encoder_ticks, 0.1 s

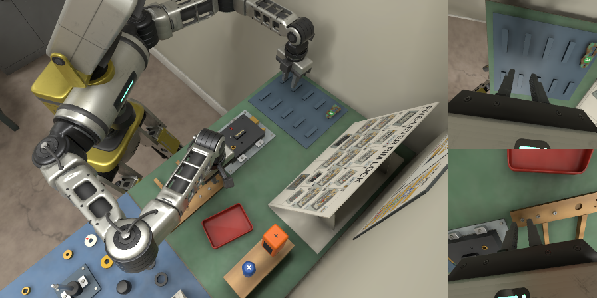R joints 97 30 -102 114 -88 79 -67, 370 -75 46, 0 0 -100, -50 -87 0, 20. L joints 87 52 -83 84 87 -95 88, 500 316 81, -1 1 -100, 83 -55 -2, 32. Torso joints 380. Base. Camera 551 -396 896, -20 43 -88, 95 31 -6
3152,2390,883,3346,1045,2951,1288,20,3034,2644,1104,3002,3042,966,3045,32,380,0,0,2048

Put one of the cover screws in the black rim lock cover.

3137,2389,872,3346,1025,2939,1291,20,3034,2644,1104,3002,3042,966,3045,32,380,0,0,2048
